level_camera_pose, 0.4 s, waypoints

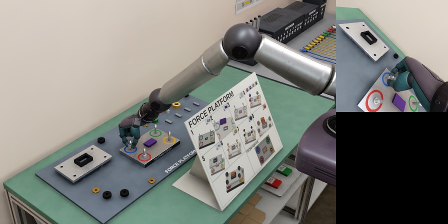R -123 902 1224, 0 100 0, -88 0 48, 1, tips 15 37 124, 16 60 125, 6 45 62, -10 43 56, -22 42 51. Base. Camera 951, 1 53 85, 100 -1 0
R469726556500600500412500548001t500500500i500500500m500500500r500500500l500500500 B500500500

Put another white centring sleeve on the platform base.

R469728556500600500412500548001t503513496i502486495r500499500l501499501
